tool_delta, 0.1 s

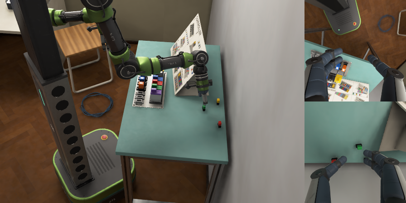R 267 1183 1131, 17 98 12, -10 -11 99, 40, tips 0 -29 145, 12 28 147, -12 28 147. L -250 1104 1470, 6 100 -5, -16 5 99, 61, tips 0 39 146, 12 -39 147, -12 -39 147. Base. Camera 1303, 0 73 68, 100 -1 0

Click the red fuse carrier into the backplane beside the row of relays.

R451435525506490529499t500501500i500501500m500501499 L500500500500500500501t500500500i500500500m500500500 B500500500
